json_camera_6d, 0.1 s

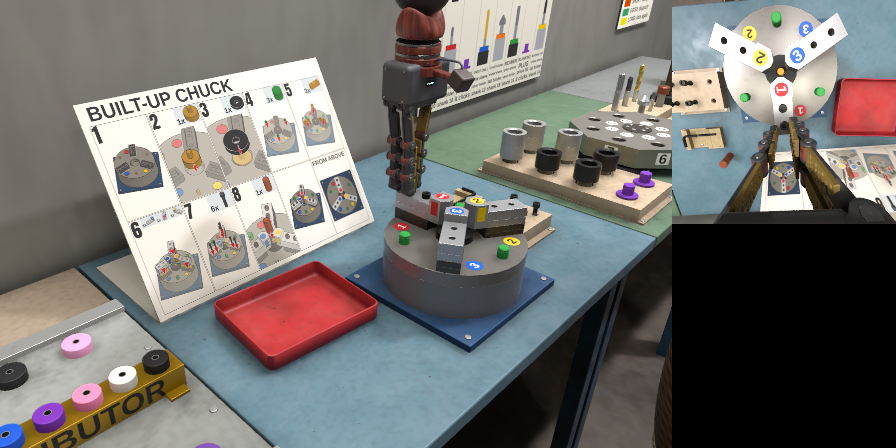R 112 -72 895, -1 88 47, -73 31 -60, 17. Camera 507, 1 -88 -47
{"arm": {"position": [0.112, -0.072, 0.895], "rotation": [0.679, 0.347, -0.647, -0.734, 0.311, -0.604], "gripper": 0.017}}

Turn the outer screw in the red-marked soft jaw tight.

{"arm": {"position": [0.110, -0.071, 0.893], "rotation": [0.927, 0.180, -0.330, -0.376, 0.430, -0.821], "gripper": 0.009}}
